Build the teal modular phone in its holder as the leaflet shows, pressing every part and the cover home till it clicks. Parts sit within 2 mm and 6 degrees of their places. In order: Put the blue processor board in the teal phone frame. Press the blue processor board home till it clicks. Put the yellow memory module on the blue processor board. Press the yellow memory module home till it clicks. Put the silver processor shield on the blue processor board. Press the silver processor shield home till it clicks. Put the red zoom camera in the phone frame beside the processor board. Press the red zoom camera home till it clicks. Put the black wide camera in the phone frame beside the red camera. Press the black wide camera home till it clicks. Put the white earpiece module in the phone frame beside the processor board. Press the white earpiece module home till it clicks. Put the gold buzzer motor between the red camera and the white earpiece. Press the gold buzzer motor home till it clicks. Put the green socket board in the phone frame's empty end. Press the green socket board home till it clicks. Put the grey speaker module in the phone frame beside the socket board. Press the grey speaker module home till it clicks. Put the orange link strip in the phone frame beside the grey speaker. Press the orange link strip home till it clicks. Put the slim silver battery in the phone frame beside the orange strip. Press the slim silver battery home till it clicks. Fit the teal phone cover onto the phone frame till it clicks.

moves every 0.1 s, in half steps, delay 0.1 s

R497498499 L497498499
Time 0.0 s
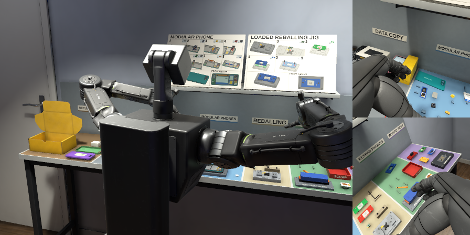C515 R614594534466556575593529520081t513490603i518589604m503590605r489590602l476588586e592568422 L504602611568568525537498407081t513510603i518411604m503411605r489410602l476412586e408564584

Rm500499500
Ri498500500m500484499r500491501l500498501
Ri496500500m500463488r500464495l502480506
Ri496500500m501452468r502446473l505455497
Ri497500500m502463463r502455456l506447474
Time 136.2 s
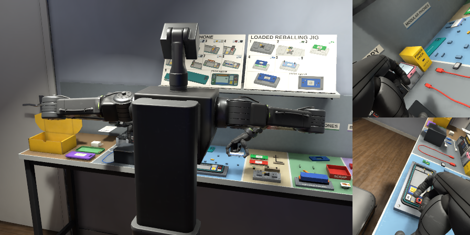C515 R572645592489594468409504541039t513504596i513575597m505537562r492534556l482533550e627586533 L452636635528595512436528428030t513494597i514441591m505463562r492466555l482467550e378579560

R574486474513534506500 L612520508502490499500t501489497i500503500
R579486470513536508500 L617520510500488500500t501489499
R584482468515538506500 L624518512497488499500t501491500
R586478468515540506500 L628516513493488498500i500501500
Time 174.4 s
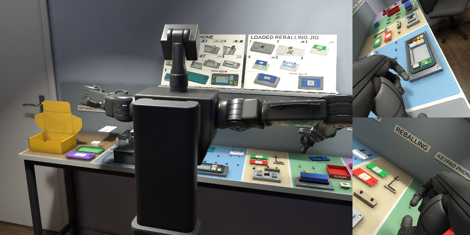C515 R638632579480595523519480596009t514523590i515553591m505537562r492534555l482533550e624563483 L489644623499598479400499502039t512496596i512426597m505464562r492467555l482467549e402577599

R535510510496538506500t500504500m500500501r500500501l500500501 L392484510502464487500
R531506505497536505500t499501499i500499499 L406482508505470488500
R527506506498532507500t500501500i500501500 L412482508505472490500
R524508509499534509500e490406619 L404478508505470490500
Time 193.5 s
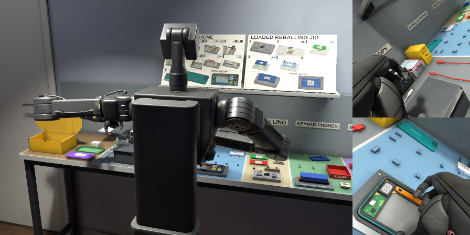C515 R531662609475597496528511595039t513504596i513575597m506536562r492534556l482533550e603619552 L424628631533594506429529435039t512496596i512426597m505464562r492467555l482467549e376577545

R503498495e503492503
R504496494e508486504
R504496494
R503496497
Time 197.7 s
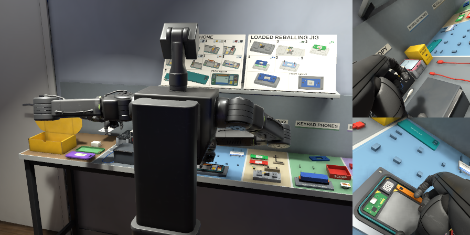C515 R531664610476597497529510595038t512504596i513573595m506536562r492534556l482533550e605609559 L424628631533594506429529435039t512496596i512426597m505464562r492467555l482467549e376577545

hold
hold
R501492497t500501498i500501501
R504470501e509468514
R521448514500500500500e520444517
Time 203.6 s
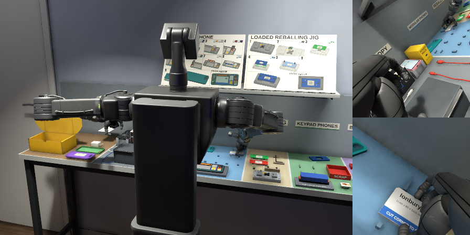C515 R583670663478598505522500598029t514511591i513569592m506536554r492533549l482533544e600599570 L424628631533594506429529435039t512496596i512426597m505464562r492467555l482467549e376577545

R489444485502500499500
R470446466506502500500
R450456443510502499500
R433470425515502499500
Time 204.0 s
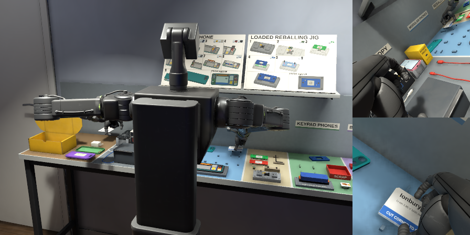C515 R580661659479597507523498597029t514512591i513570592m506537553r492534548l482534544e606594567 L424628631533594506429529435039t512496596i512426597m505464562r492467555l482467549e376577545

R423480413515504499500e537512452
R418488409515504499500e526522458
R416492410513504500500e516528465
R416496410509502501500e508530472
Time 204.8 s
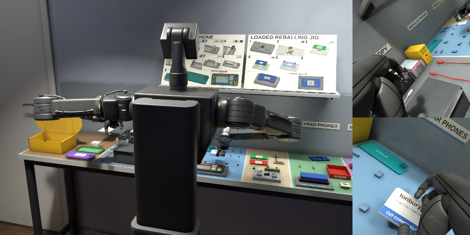C515 R551657630480596519527487595029t514512591i513570592m506537553r492534548l482534544e613601554 L424628631533594506429529435039t512496596i512426597m505464562r492467555l482467549e376577545

R420506417484500503500e476522518
R429510424484498501500e473522519
R438514434484500501500e472526518
R452520448t498506498m500501499r500501499l500501499e477526512
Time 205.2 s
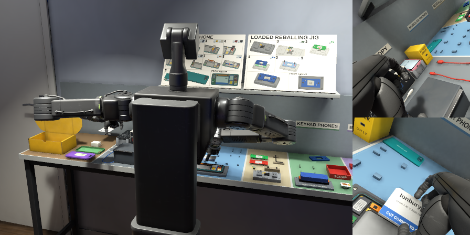C515 R537658616479597511527495596029t514512591i513570592m506537553r492534548l482534544e610605557 L424628631533594506429529435039t512496596i512426597m505464562r492467555l482467549e376577545

R467526462492500502500e480522509
R482520478e489514504
hold
hold
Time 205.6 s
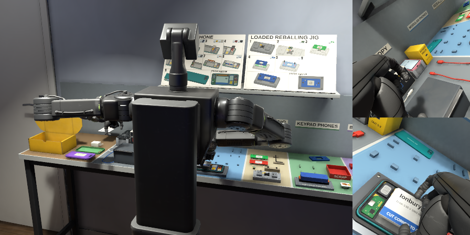C515 R531662610478597507527500596030t513512591i513570592m506538552r492535547l482535543e606609558 L424628631533594506429529435039t512496596i512426597m505464562r492467555l482467549e376577545

hold
R501498497
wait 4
R502506499
R503512497
R503516497
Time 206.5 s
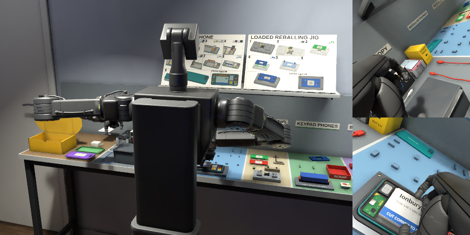C515 R531663609478597506527500596030t513512591i513570592m506538552r492535547l482535543e606609558 L424628631533594506429529435039t512496596i512426597m505464562r492467555l482467549e376577545

R501514497
R501510497
hold
hold
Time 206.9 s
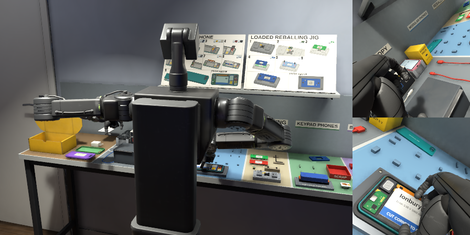C515 R532665609478597506527500596030t513512591i513570592m506538552r492535547l482535543e606611558 L424628631533594506429529435039t512496596i512426597m505464562r492467555l482467549e376577545

hold
Rt500503499i501495499
Rt500500501i500499500
Rt500499500i500501501
Rt500498501i500502503
Rt500497501i500503504
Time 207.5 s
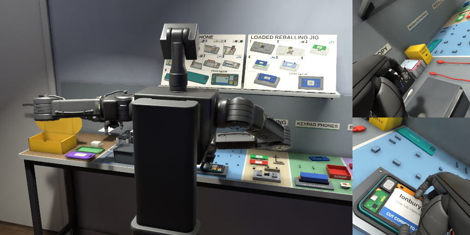C515 R532665609478597506527500596030t513512591i513570592m506538552r492535547l482535543e606611558 L424628631533594506429529435039t512496596i512426597m505464562r492467555l482467549e376577545

Rt500496502i500503504
Rt500496502
Rt499496502
Rt500496502i500503501
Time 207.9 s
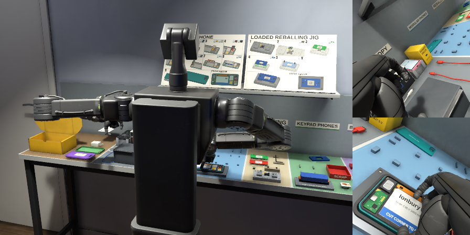C515 R532665609478597507527500596033t513509593i513571596m506538552r492535547l482535543e606610558 L424628631533594506429529435039t512496596i512426597m505464562r492467555l482467549e376577545

Rt499499500
Ri500504501
Ri500505501
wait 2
R502496499t500497503i500508502m500499504r500499503l500499503
R502490499i500509503m500498506
R502484499i500509503m500499507r500498504l501498505
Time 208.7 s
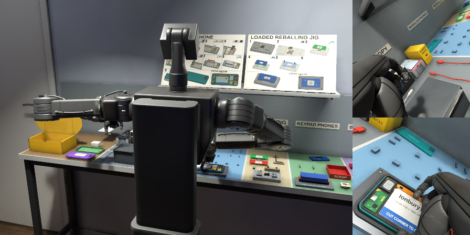C515 R532665609478597507527499596037t512506595i513573597m506537554r492535548l482535544e606611558 L424628631533594506429529435039t512496596i512426597m505464562r492467555l482467549e376577545

R501480497t501499501i500503501m500500506r500499505l500500503
R498482488496498501500i500496499r500500504
R496486480492498502500i500494498l500500501
R496492474490498503500m500500501r500501502l501499502
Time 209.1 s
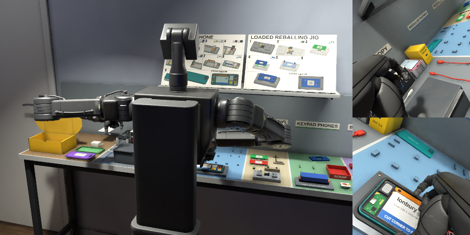C515 R531662608478597505527501596041t513504597i513578598m506537561r492533554l482534548e606609558 L424628631533594506429529435039t512496596i512426597m505464562r492467555l482467549e376577545

R495496470488498502500l501499502
R493498471488496502500r500500501e502488506
R494498475490496503500e503482510
R495502478492498502500e502480512
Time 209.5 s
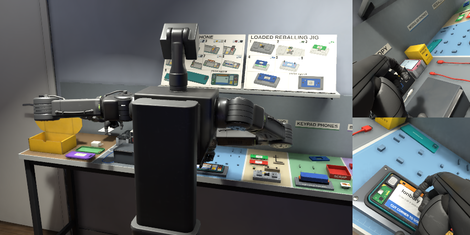C515 R530661604477597498525508596039t513504597i513574597m506537562r492534555l482533550e607609558 L424628631533594506429529435039t512496596i512426597m505464562r492467555l482467549e376577545

R497506484494500502500e499486511
hold
R501502496498500501500
hold
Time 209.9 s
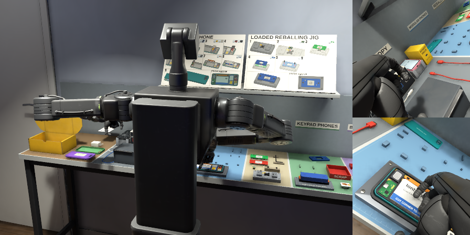C515 R529662601476597495525511596039t513504597i513574597m506537562r492534555l482533550e607606559 L424628631533594506429529435039t512496596i512426597m505464562r492467555l482467549e376577545

hold
R503504497
R503510497
R503516497
R501516497
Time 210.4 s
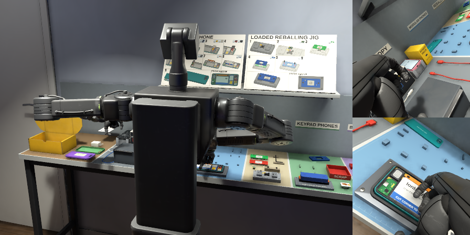C515 R530663601476597495524511596039t513504597i513574597m506537562r492534555l482533550e607606559 L424628631533594506429529435039t512496596i512426597m505464562r492467555l482467549e376577545

R499518496
R499522496
hold
Ri500502503
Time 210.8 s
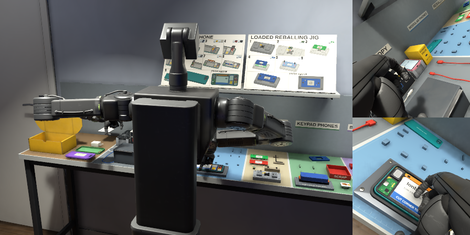C515 R530664601476597497525510596039t513504597i513573595m506537562r492534555l482533550e607607559 L424628631533594506429529435039t512496596i512426597m505464562r492467555l482467549e376577545

hold
Ri499503504
Ri499504505
R500512494t500499502i499506507
R500498494t500497504i500510508
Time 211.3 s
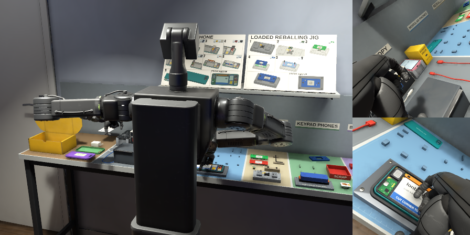C515 R530664602476597497525509597039t513504597i512573596m506537562r492534555l482533550e607607559 L423628631533594506429529435039t512496596i512426597m505464562r492467555l482467549e376577545

R501480497i500509508e504484507
R506464511497500503500i501507505e508458518
R512450530501502504500t500499501i501506501e511432528
R524450555509504503500i501498499e512426525
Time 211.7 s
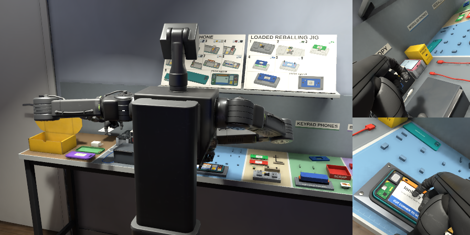C515 R530660602475597496525510596046t513501601i513581604m506537562r492534555l482533550e607605560 L424628631533594506429529435039t512496596i512426597m505464562r492467555l482467549e376577545

R535462575516506503500i500498498e512448511
R542478591518508505500e509472501
R545486601517510507500e506498494
R547492607513510508500i500500499e501504497
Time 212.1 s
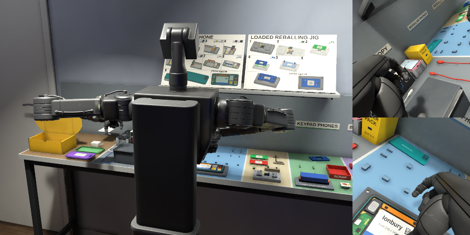C515 R536653617473596506528502596045t513500601i513579603m506537562r492534555l482533550e609595563 L423628631533594506430529435039t512496596i512426597m505464562r492467555l482467549e376577545

R545494607511508509500e496500506
R544494602507508508500
R541494594505506509500
R537494581502506508500
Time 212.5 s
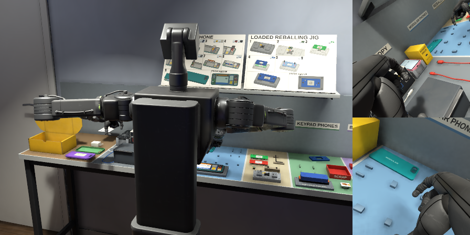C515 R543652636469594512533499594045t513500601i513579602m506537562r492534555l482533550e609594564 L424628631533594506429529435039t512496596i512426597m505464562r492467555l482467549e376577545

R530496566502504508500
R520496542
hold
R503498503
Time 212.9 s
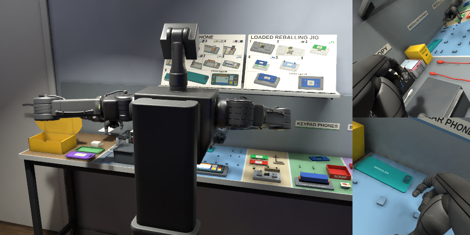C515 R548652647465593513535500594045t513500601i513579602m506537562r492534555l482533550e607594566 L424628631533594506429529435039t512496596i512426597m505464562r492467555l482467549e376577545

hold
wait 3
R501502497
hold
hold
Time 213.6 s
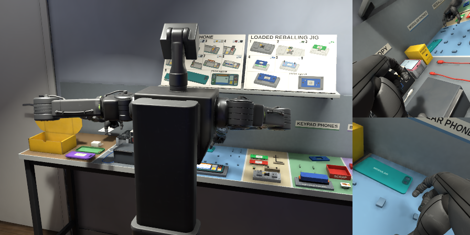C515 R548652647465593514535499594045t513500601i513579602m506537562r492534555l482533550e607594566 L424628631533594506429529435039t512496596i512426597m505464562r492467555l482467549e376577545

hold
B500501500
B503509500
B508522499
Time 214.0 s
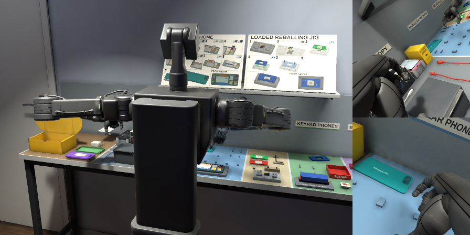C515 R548652647465593514535499594045t513500601i513579602m506537562r492534555l482533550e606594566 L423628631533594506429529435039t512496596i512426597m505464562r492467555l482467549e376577545

B513535499
B516543499
B517545499
B514538499
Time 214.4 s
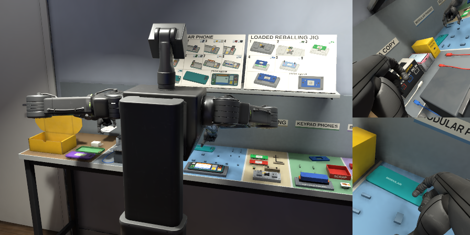C515 R534652657465593514535500594045t513500601i513579602m506537562r492534555l482533550e595594574 L410628641533594506429529435039t512496596i512426597m505464562r492467555l482467549e364577554

B509525499
B503510499
hold
hold
